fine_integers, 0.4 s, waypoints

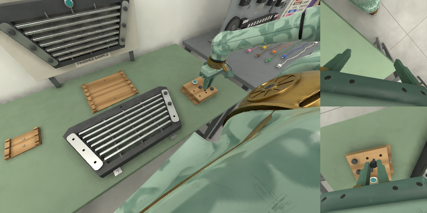R 293 -543 96, 0 -1 -100, 18 98 -1, 18. L 313 328 132, 1 0 -100, -33 94 0, 110. Base. Head -44 53. Camera 110 -52 545, 44 -42 -80, -69 -72 0
29277,-54260,9631,2762,31244,-141,1753,31268,32807,13162,-5248,30913,-12,10965,0,0,0,-7603,9195

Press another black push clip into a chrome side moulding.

29868,-38974,10259,2754,31304,-63,0,31288,32846,13142,-5249,30916,-22,11000,-11,11,2,-7586,9195
